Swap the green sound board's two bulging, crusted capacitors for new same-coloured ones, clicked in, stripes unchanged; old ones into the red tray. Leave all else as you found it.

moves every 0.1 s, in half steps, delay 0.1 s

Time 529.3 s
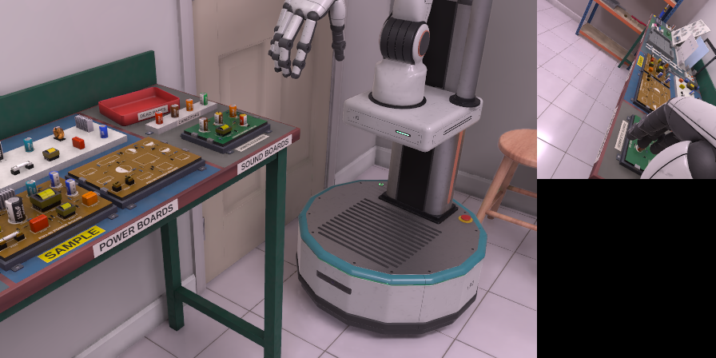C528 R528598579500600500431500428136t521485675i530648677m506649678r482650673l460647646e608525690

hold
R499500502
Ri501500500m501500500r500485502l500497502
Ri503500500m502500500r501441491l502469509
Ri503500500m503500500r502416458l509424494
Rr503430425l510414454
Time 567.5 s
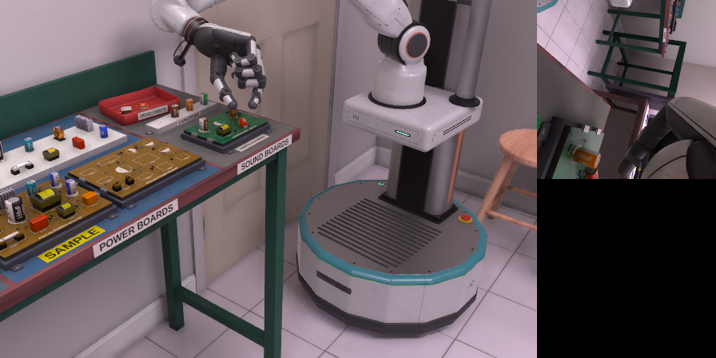C528 R486615561516550415598503520009t521545677i522588678m509562605r486557594l470556584e537555648

R501524503
R501522503
R502522501
R502520501
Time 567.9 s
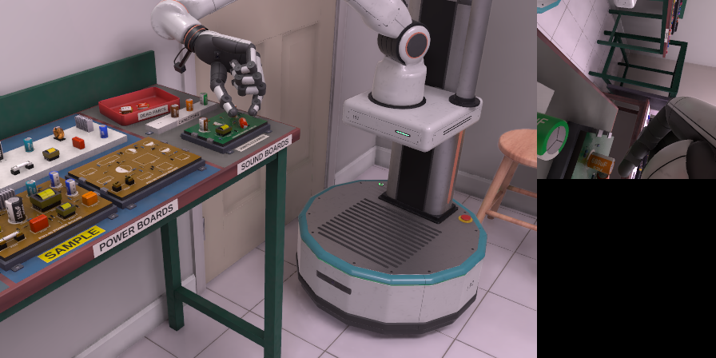C528 R486620561516550415598503520009t521545677i522588678m509562605r486557594l470556584e536556647

R502518501
R502514501
hold
R502500501
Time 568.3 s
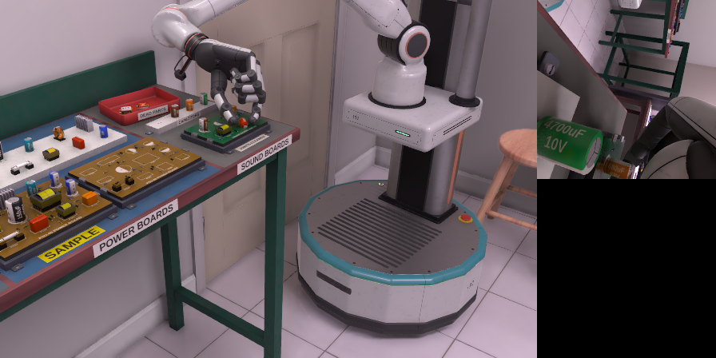C528 R486624561516550415598503520009t521545677i522588678m509562605r486557594l470556584e535557647

Rt500505500i500496500
Rt500507500i500494500
Rt500507500i500494500
Rt500507499i500498499
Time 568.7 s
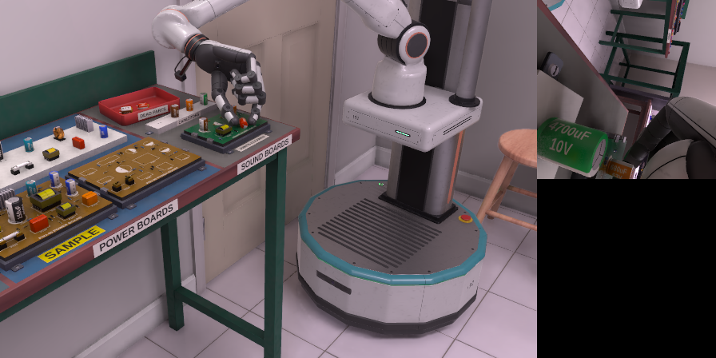C528 R486625561516550415598503520004t521548677i522585679m509562605r486557594l470556584e535557647

Rt500504498i501495498
Rt500507497i501491497m500500497r500500497l500500498
Rt501507497i502490497m500499495r500500496l500500496
Rr500500496l501500496
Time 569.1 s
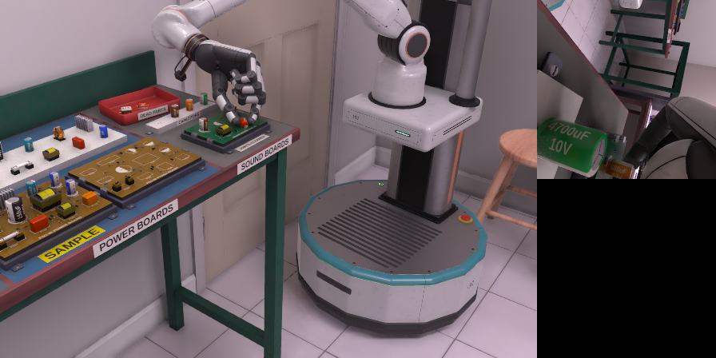C528 R486625561516550415598503520001t521551677i522584678m509562605r486557593l470556584e535557647

Rt501508498i501492498m500500495r500500496l501501496
Rm500500495r500500496l501501496
hold
Rt500510497i501491497m500500496r499501496l500501497
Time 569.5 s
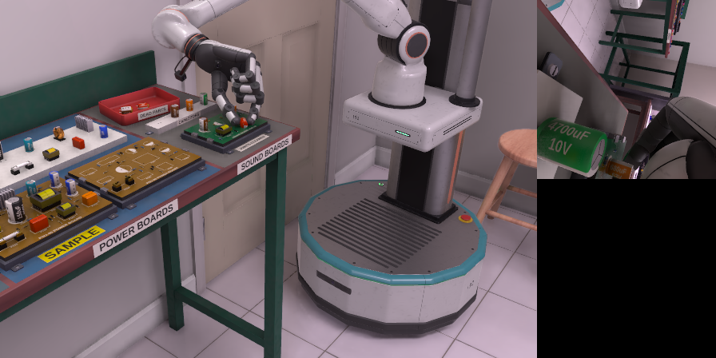C528 R486625561516550415598503520000t522550677i522583678m509562597r486557587l470557578e535557647

R502490501t501511497i502490497m500500496r499501496l500501497
R502482501m500500496r500501496l500501497
R501468503m500500496r500501497l500501497
R501460503501500503500m500501497r500502498
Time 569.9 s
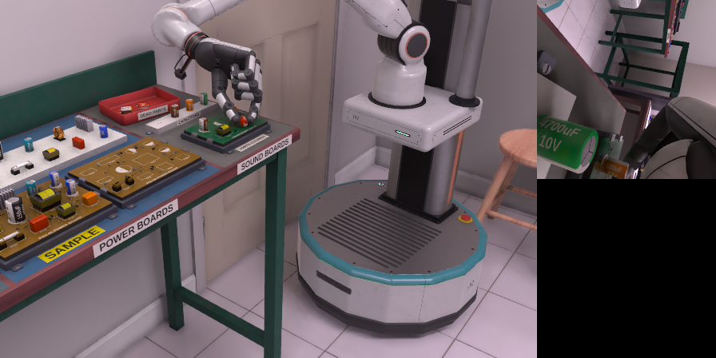C528 R487623561516550415598503520000t521551677i523582678m509562593r486558583l470558575e536556647

R503454504509494509500
R505454503517484518500m500502498r499502499l500501499
R508462502526472532500
R509474505534462543500r499502499
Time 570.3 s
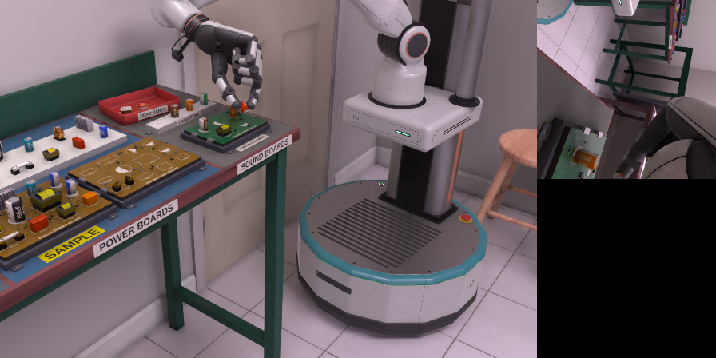C528 R487613562517559421595511528001t521551677i523582678m509564590r486560580l469559572e539554645

R510484503537458545500
R509488500536458546500
R507492499534454547500
R509494500534450547500
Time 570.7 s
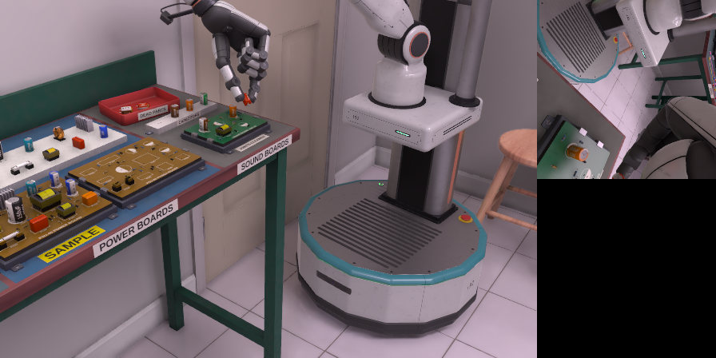C528 R488611564513582444575529560001t522551677i523582678m509564589r485561580l469560572e544556634

R510496498532448546500
R510496498528444546500
R509496500526440545500
R508498502522440543500
